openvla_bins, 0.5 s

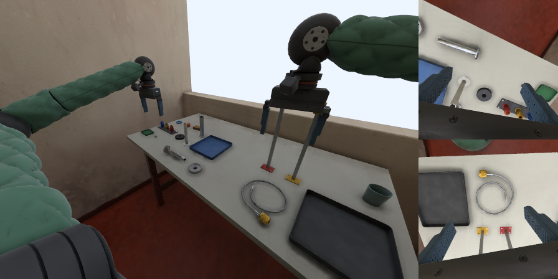R 211 -15 382, 0 88 47, -86 -24 46, 110. L -296 -148 737, 0 88 47, -86 -24 46, 110. Camera 1293, 0 -88 -47

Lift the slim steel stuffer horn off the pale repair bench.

107 131 149 136 111 121 141 131 131 141 131 148 129 225
